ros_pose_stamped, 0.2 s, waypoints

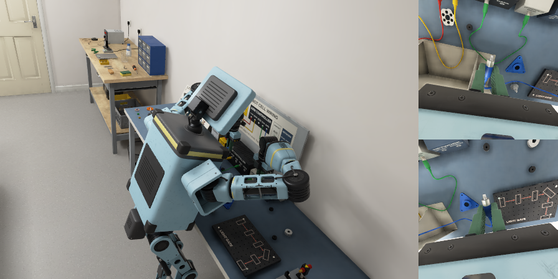R 375 -168 245, 0 0 -100, 1 -100 0, 13. L 375 126 245, 1 2 -100, 0 -100 -2, 13. Base. Camera -495 -1038 1156, 45 73 -52, 88 -46 12
right_pose: {position: {x: 0.3747, y: -0.1681, z: 0.2448}, orientation: {x: -1.000, y: -0.007, z: 0.000, w: 0.001}}
right_gripper: {position: 0.0135}
left_pose: {position: {x: 0.3750, y: 0.1263, z: 0.2453}, orientation: {x: -1.000, y: 0.000, z: -0.006, w: 0.008}}
left_gripper: {position: 0.0133}
base: {forward: 0.0000, left: 0.0000, turn_left: 0.000}

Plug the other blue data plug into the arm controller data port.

right_pose: {position: {x: 0.3784, y: -0.1647, z: 0.2114}, orientation: {x: -1.000, y: -0.007, z: 0.001, w: 0.002}}
right_gripper: {position: 0.0005}
left_pose: {position: {x: 0.3781, y: 0.1267, z: 0.2152}, orientation: {x: -1.000, y: 0.000, z: -0.004, w: 0.008}}
left_gripper: {position: 0.0004}
base: {forward: 0.0000, left: -0.0001, turn_left: 0.000}
